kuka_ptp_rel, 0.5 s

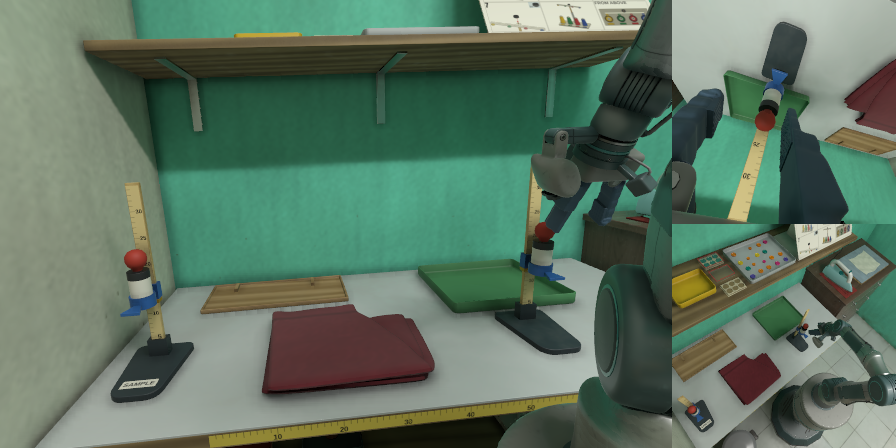R joints 48 -19 139 29 38 -54, 319 -211 1049, 49 -11 -86, 23 97 1, 70. Torso joints 96. Base. Camera -111 369 1196, 92 -34 -21, -35 -93 -4

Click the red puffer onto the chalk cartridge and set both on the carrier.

PTP_REL {A1 4.76, A2 -5.79, A3 0.20, A4 -0.82, A5 6.92, A6 -1.79}
